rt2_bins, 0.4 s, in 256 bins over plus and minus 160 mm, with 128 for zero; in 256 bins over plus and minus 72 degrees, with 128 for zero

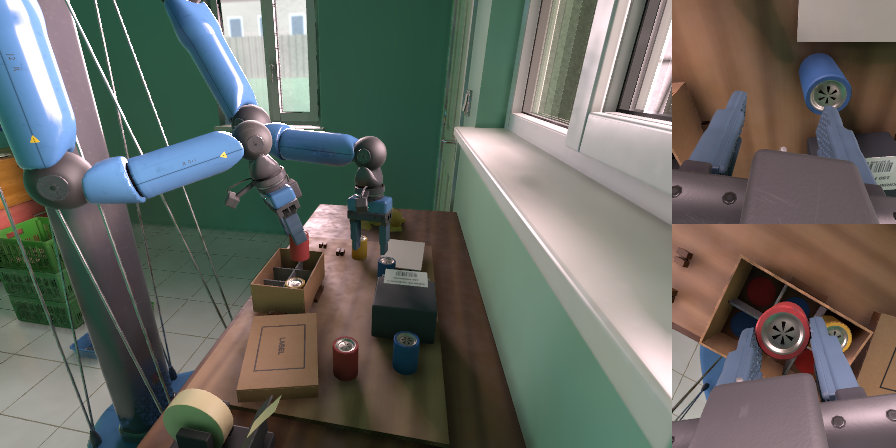R 407 3 962, 26 21 -94, 63 -77 0, 42. L 565 89 903, 3 -3 -100, 96 -26 4, 60. Base. Camera 643 -684 1282, -19 90 -38, 98 20 -1

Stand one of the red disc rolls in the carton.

0 133 160 120 128 128 128 164 156 132 124 131 131 165 91 128 128 128
